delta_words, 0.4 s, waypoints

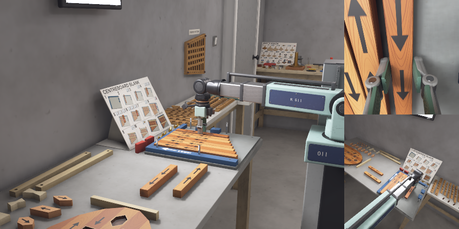R 143 539 1701, 0 100 0, 43 0 90, 31. Base. Camera 1440, 0 26 97, 100 0 0

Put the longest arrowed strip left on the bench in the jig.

R up 12 tipaway 0 open 14 B500500500
